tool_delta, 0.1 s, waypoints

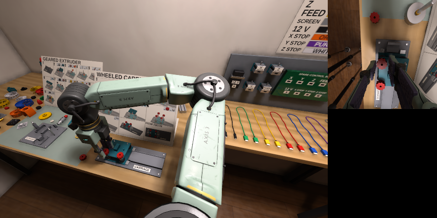R -233 448 276, 0 100 0, 19 0 98, 29. Base. Camera 523, 0 65 76, 100 0 0

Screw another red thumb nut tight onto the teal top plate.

R500500500500500429501 B500500500
